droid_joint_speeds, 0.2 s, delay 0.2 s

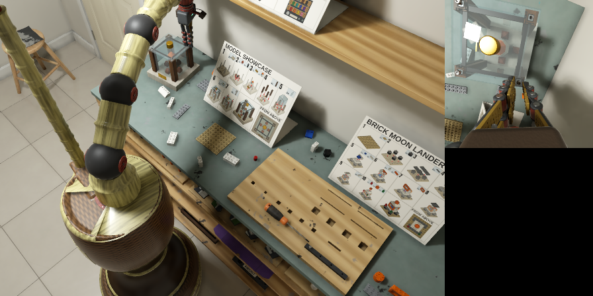R joints -36 50 10 45 0 75 -83, 678 478 189, 0 0 -100, 87 50 0, 15. Torso joints 212. Base. Camera -65 -753 1298, 35 47 -81, 79 -61 -1

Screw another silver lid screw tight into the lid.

[-0.01, 0.08, -0.04, -0.09, 0.00, 0.06, -2.27, 1.00, 0.000, 0.000, 0.000, 0.00]
